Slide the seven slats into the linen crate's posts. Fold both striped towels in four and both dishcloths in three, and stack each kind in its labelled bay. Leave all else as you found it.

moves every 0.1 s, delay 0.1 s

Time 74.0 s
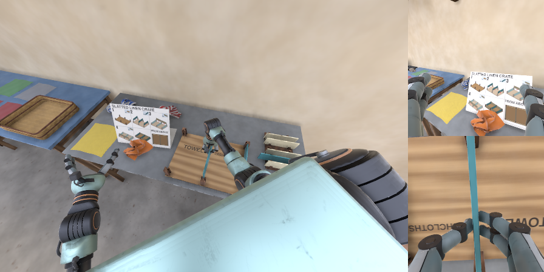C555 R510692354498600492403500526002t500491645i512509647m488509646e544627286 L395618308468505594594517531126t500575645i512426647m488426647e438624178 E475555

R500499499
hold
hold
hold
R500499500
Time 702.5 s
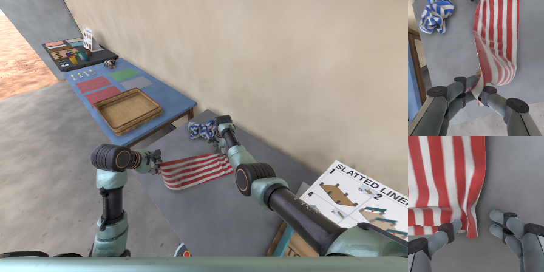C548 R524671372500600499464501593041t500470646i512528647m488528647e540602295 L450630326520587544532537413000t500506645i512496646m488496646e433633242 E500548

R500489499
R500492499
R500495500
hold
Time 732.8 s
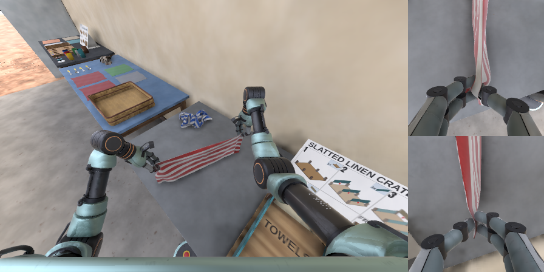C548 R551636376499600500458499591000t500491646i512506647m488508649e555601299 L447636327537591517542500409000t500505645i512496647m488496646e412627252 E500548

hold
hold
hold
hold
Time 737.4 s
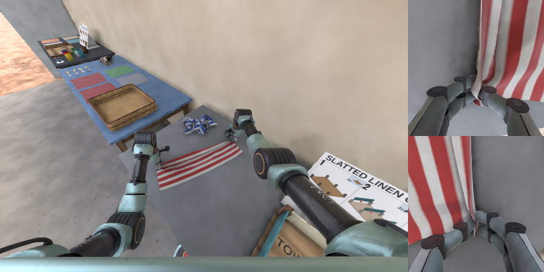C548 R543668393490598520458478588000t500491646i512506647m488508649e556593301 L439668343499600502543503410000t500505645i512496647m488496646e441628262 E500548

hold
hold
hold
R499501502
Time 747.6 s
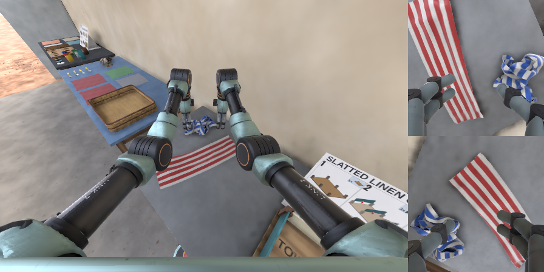C548 R522621383500600501487501401062t500460645i512539646m488539646e538582306 L478621382500600501486499599062t500540646i512461647m488461647e463582306 E500548

R495498499499494500500 L506498498499506500500
hold
L501499499500501500500
hold
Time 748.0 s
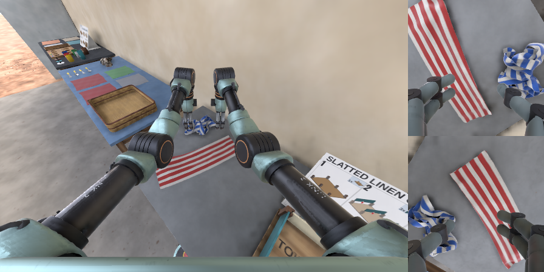C548 R519621383500600500499500400062t500460645i512539646m488539646e537580307 L482621382500600500499500600062t500540646i512461647m488461647e464580307 E500548

hold
hold
B499503497
B499509492
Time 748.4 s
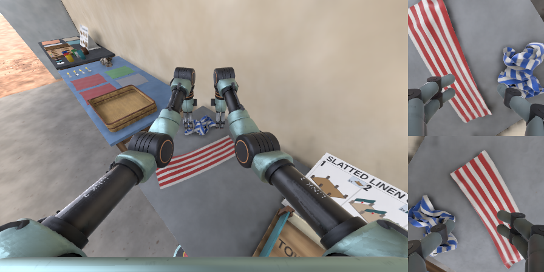C548 R519621382499600500499500400062t500460645i512539646m488539646e537580307 L482621382500600500499500600062t500540646i512461647m488461647e464579307 E500548

R499499498 B498516486
B497523479
B496529474
B496536468
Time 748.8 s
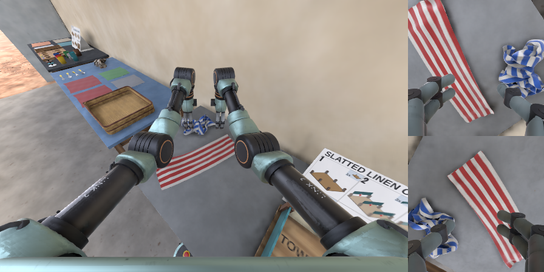C548 R519621382499600500499500400062t500460645i512539646m488539646e538580307 L482621382500600500499500600062t500540646i512461647m488461647e464579306 E500548

B496542463
B495546459
B495552453
B495556449
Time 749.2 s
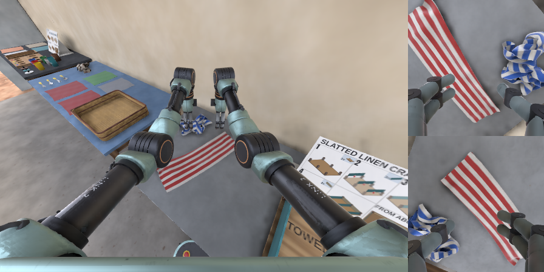C548 R519621382499600500499500400062t500460645i512539646m488539646e538580308 L482621382500600499499501600062t500540646i512461647m488461647e464579306 E500548

B494559446
B494564442
B494569438
B494570437
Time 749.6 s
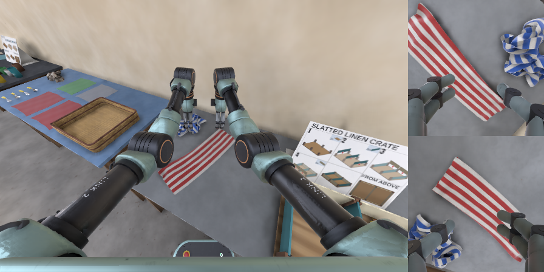C548 R519621383499600500499500400062t500460645i512539646m488539646e538580308 L482621382500600500499500600062t500540646i512461647m488461647e465579306 E500548

B494573434
B494574434
B494576432
B494575432
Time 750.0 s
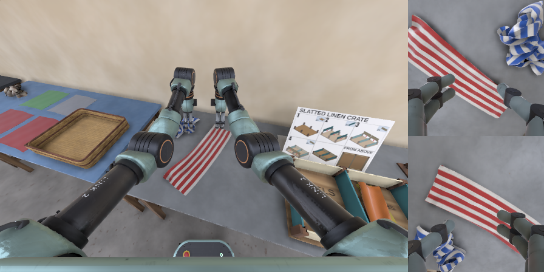C548 R519621383499600500499500400062t500460645i512539646m488539646e539580308 L482621382500600500499500600062t500540646i512461647m488461647e465579307 E500548

B494574432
B494574432
B494572435
B494570437
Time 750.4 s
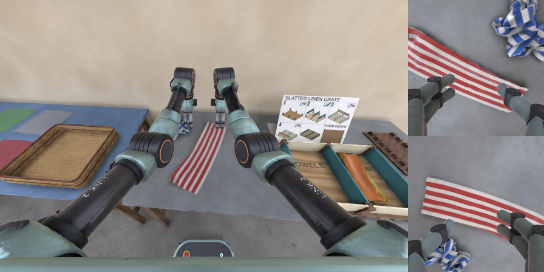C548 R519621383499600500499500400062t500460645i512539646m488539646e539580309 L482621382500600500499500600062t500540646i512461647m488461647e465579307 E500548

B494566441
B494564442
B494561445
B495555450
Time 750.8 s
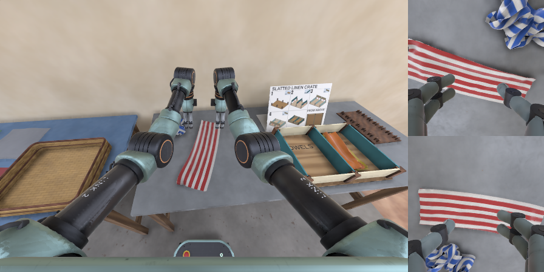C548 R519621383499600500499500400062t500460645i512539646m488539646e539580308 L482621382500600500499500600062t500540646i512461647m488461647e465579307 E500548

B495550455
B496545459
B496539465
B496533470
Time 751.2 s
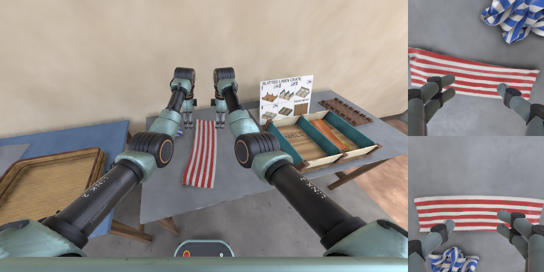C548 R519621383500600500499500400062t500460645i512539646m488539646e539580308 L482621382500600500499500600062t500540646i512461647m488461647e465579307 E500548

B496527475
B497521481
B498515487
B499508493
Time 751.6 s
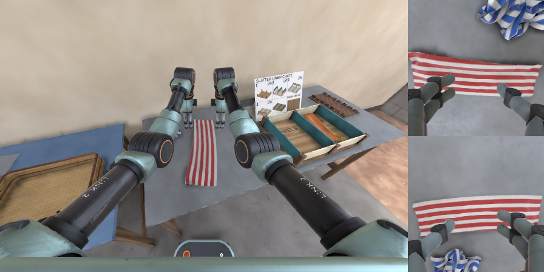C548 R519621382500600500499500400062t500460645i512539646m488539646e538580307 L482621382500600500499500600062t500540646i512461647m488461647e464579307 E500548

hold
hold
hold
hold
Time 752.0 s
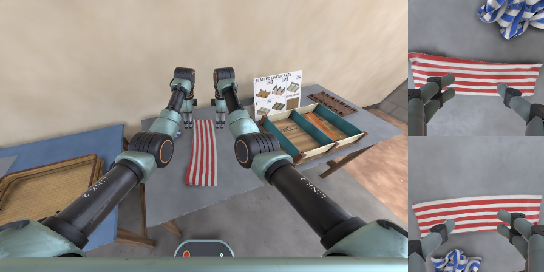C548 R519621382499600500499500400062t500460645i512539646m488539646e537580307 L482621382500600500499500600062t500540646i512461647m488461647e463579307 E500548

hold
hold
R500503499e500502501 L500502499e500502501
R500508499e500508501 L500508499e500508501
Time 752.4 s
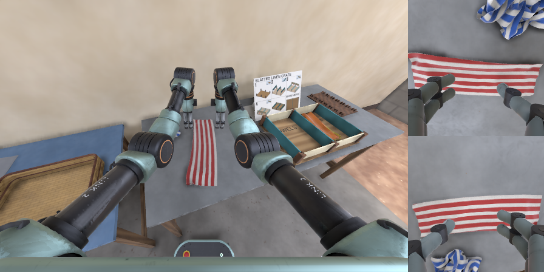C548 R519621382500600500499500400062t500460645i512539646m488539646e537580307 L482621382500600500499500600062t500540646i512461647m488461647e464579307 E500548

R500514499e500514500 L500515499e500514500
R500519499e500519500 L500520499e500519500
R500525499e500523500 L500524499e500522500
R501528498e501524500 L500527498e500524500
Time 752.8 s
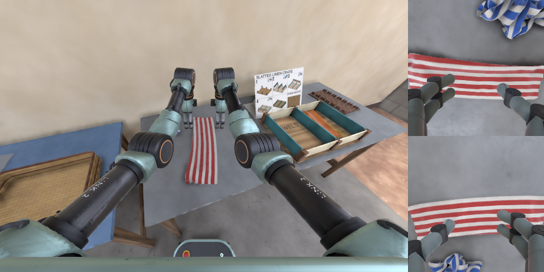C548 R519621382499600500499500400062t500460645i512539646m488539646e537579307 L482621382500600500499500600062t500540646i512461647m488461647e464578307 E500548

R501525498e501522500 L500525499e500522500
R500521499e500520500 L500521499e500520500
R500518499e500519501 L500517499e500519501
R500521499e500521501 L500520498e500521500
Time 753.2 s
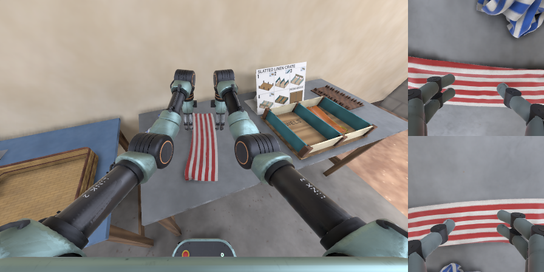C548 R519623382499600500499500400062t500460645i512539646m488539646e537579307 L482623382500600500499500600062t500540646i512461647m488461647e464579306 E500548

R500521499e500521500 L500522499e500521500
R500519499e500519500 L500520499e500520500
R500518498e500519501 L500518499e500519501
R500520498e500520500 L500519499e500520501
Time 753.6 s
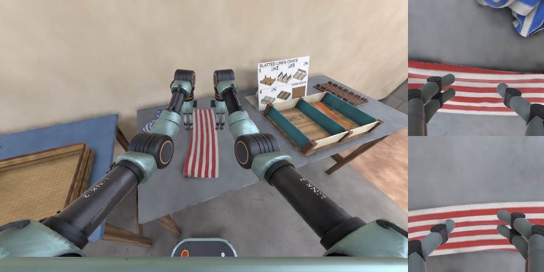C548 R519622382500600500499500400062t500460645i512539646m488539646e537579307 L482623382500600500499500600062t500540646i512461647m488461647e464579306 E500548

R500521499e500521500 L500521499e500521500
R500522499e500521501 L500522499e500522500
R500521499e500521501 L500521499e500522500
R500519499e500521501 L500519499e500521501
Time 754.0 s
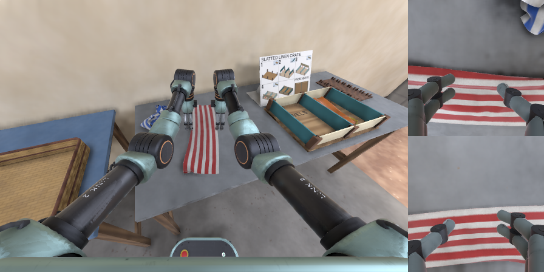C548 R519622382500600500499500400062t500460645i512539646m488539646e537579307 L482623382500600500499500600062t500540646i512461647m488461647e464579306 E500548

R500515499e500519501 L500515499e500520501
R500510499e500513501 L500510499e500513501
hold
L500500498
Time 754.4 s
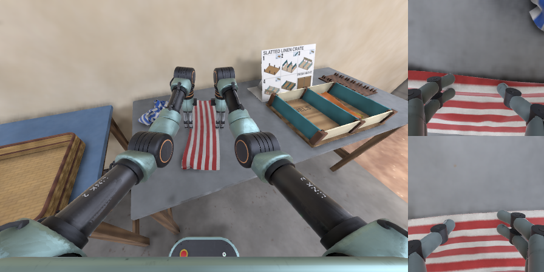C548 R519620382500600500499500400062t500460645i512539646m488539646e537579307 L482620382500600500499500600062t500540646i512461647m488461647e464579307 E500548

hold
hold
hold
R493503499 L503504499
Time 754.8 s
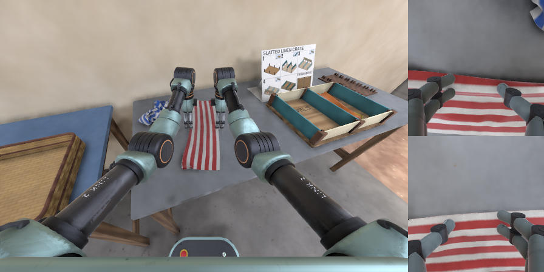C548 R519620382499600500499500400062t500460645i512539646m488539646e537580307 L482621382500600500499500600062t500540646i512461647m488461647e464579307 E500548

R486507498 L506507499
R486510498499500499500 L507510500499500500500
R491511499 L504511500
R496513500 L502513500
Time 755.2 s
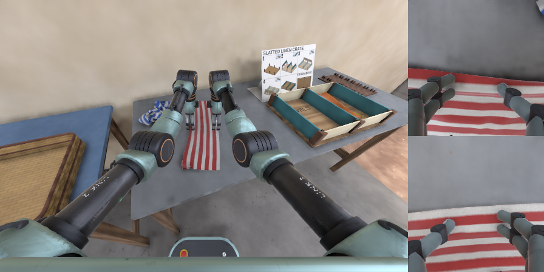C548 R515624382500600499499499400062t500460645i512539646m488539646e536578307 L484624382500600499499501600062t500540646i512461647m488461647e464578307 E500548

R498514499 L501514499
R500509499 L500509499
hold
hold
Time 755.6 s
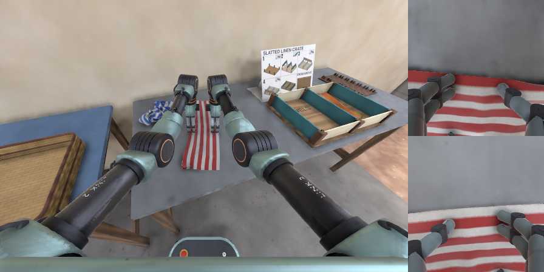C548 R514628383500600499499499400062t500460645i512539646m488539646e535578307 L484628383500600499499501600062t500540645i512461647m488461646e464579307 E500548

hold
R500502499t500508500i500492500m500492500 Lt500492500i500508500m500508500
Rt500512500i500488500m500488500 L499502499t500488500i500512500m500512500
Rt500512500i500488500m500488500 Lt500488500i500512500m500512500
Rt500512500i500488500m500488500 L500503499t500488500i500512500m500512500
Rt500511500i500488500m500489500 Lt500489500i500511500m500512500
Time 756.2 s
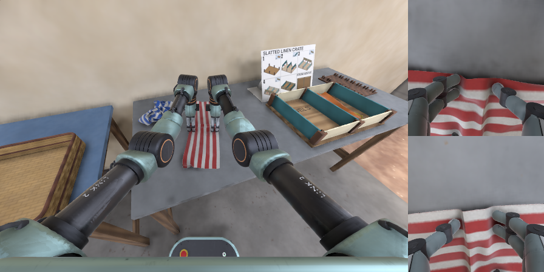C548 R514628383500600499499499400044t500470645i512530646m488531646e535578307 L484628383500600499499501600044t500531646i512471647m488470647e464579307 E500548

Rt500505499i500496500m500496500 Lt500489497i500509498m500508498
R501502499499500500500t500517494i500487496m500487497 Lt500478491i500517494m500517495
Rt500527488i500480493m500479493 Lt500471486i500523491m500523492
Rt500527487i500479492m500478492 Lt500478490i500518494m500519494
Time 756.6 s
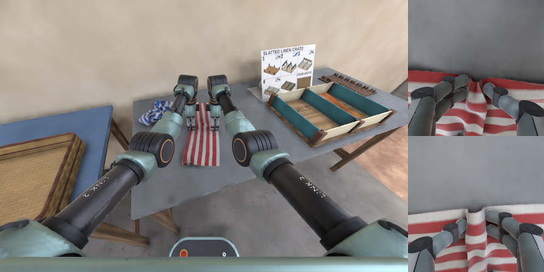C548 R514628383500600498499498400022t500481644i512520646m488521645e535577307 L484628383500600499499501600016t500516643i512484645m488482645e464579307 E500548

R500500499t500515493i500486495m500486495 Lt500489496i500511497m500511497
Rt500508498i500491498m500492498 L500500499499500500500t500494499i500507499m500507499
Rt500502501i500495500m500496500 Lt500498501i500503500m500503500
Rt500499502i500498501m500499501 L499501499t500500501i500502500m500502500
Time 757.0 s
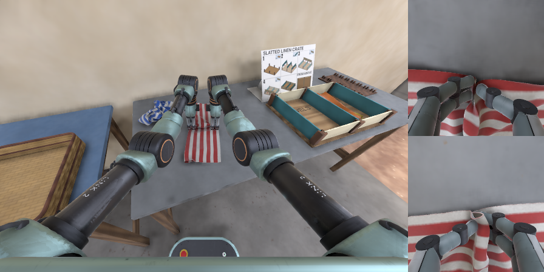C548 R514629382500600498499498400000t500495640i512510643m488511643e535577307 L484629383500600498499502600002t500508641i512490644m488489644e464578307 E500548

R500501499499500500500t500498502i500499500 Lt500501501i500501500m500501500
Rt500497502m500500501 Lt500502502i500500501m500500501
Rt500496502i500501500m500501501 L499502499499500500500t500503502i500499501m500499501
Rt500496502i500501501m500502501 Lm500498501
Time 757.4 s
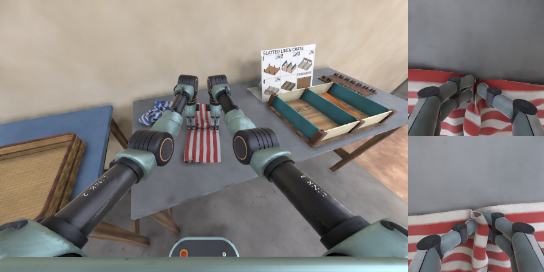C548 R514628382500600497499497400000t500493642i512511645m488511644e536576308 L484629383500600498499502600004t500510642i512489645m488489645e464578307 E500548

Rt500496502i500502501
Rm500503501 Lt500503501m500498501
Rt500496502i500502501 Li500499501
hold
Rt500496502i500502501m500503501 L500502499t500503502m500497502
Rm500503502
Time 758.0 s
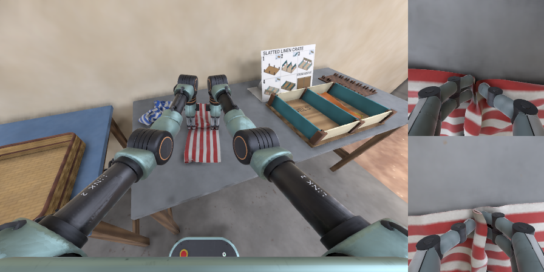C548 R514628383500600497499497400004t500491643i512511645m488511645e536576308 L484628383501600497499503600007t500512644i512489646m488488645e464577308 E500548

Rt500498501i500500501m500501501 Lt500500501i500501500m500499501
Rt500507497i500493498m500493498 Lt500490496i500508497m500507498
Rt500517491i500485494m500486494 Lt500481490i500516493m500515494
Rt500523486i500480490m500480491 Lt500475485i500521489m500520490
Rt500522487
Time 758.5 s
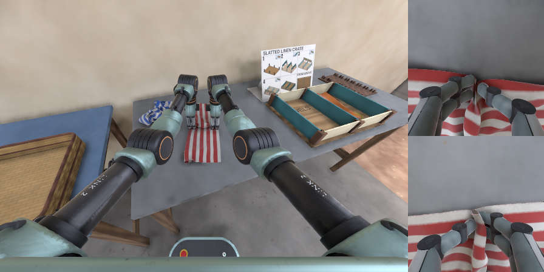C548 R514628382500600497499497400000t500493642i512509645m488509644e536576308 L484628383501600497499503600003t500510643i512490645m488490645e464577308 E500548

hold
hold
Rt500522487
Lt500476486
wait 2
R501499500 L499499498
R501496500 L499496499
R500491500 L500492499
R500486499500500500500 L500487499
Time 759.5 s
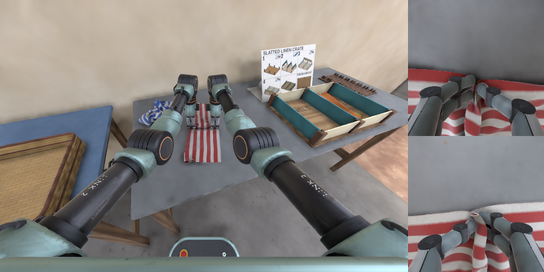C548 R514628382500600497499497400000t500493642i512509645m488509645e536575308 L484628382500600497499503600002t500509643i512491645m488491644e464577308 E500548

R500484498 L500485499
R500486498 L500485499
R500487499 L500485499
R500486499 L500486499
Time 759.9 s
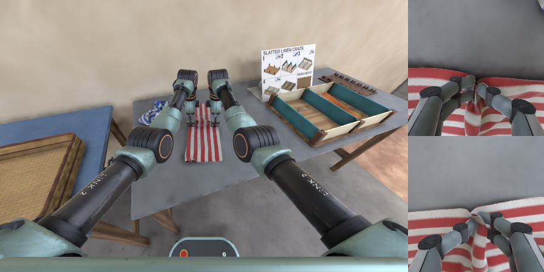C548 R514622382500600497499497400000t500493642i512509645m488509645e535574308 L484623383500600497499503600002t500509643i512491645m488491644e464575308 E500548

R500488499 L500488498
R500492499 L500492498
R500496499 L500496499
hold
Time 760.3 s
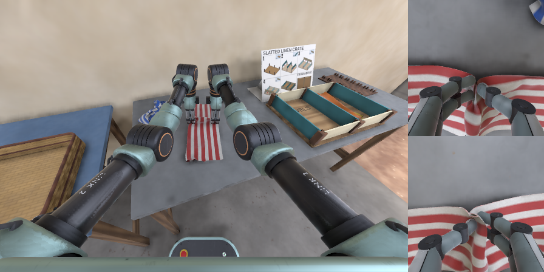C548 R514618383500600497499497400000t500494642i512509645m488509645e535572309 L484618382500600497499503600002t500509643i512491645m488491644e464574308 E500548

L500499499
hold
hold
R500497499 L500497499
R500493499e501493500 L500494499e500492501
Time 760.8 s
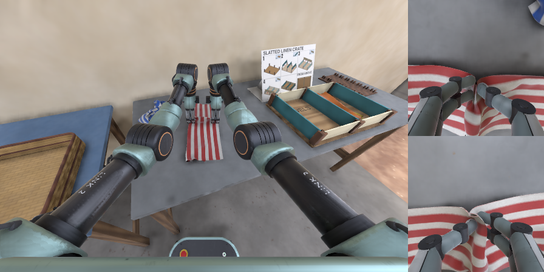C548 R514618383500600497499497400000t500494642i512509645m488509645e535571309 L484618383500600497499503600002t500509643i512491645m488491644e464573309 E500548

R500489498e501488500 L500489499e500487500
R500485498e501484500 L500485498e500483500
R500482498e501481500 L500482498e500481500
R500479499e501478501 L500479499e500478501
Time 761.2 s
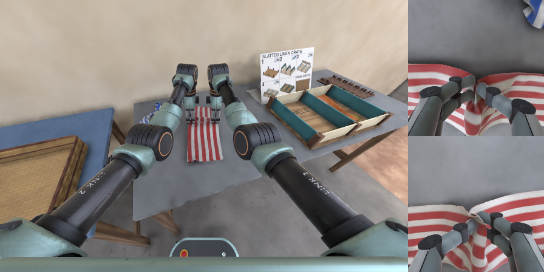C548 R514618382500600497499497400000t500494642i512509645m488509645e535573309 L484618382500600497499503600002t500509643i512491645m488491644e464574309 E500548

R500475499e501476501 L500474499e500475501
R501471499e501474501 L500471499e500474501
R501472499e501474501 L500472499e500474501
R500475498e501476501 L500475498e500476501
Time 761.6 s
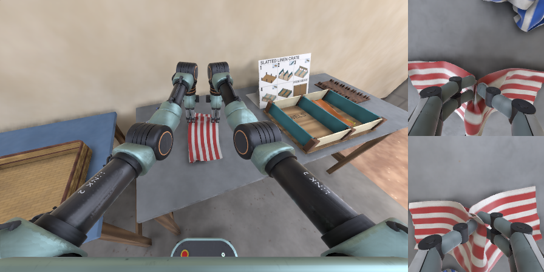C548 R514616383500600497499497400000t500494642i512509645m488509645e535572309 L484616383500600497499503600002t500509643i512491645m488491644e464574309 E500548

R500478498e500477500 L500478498e500477500
R500476499e500476501 L500477499e500476501
R500477499e501476501 L500478499e500476501
R500477498e501477501 L499477498e500477501
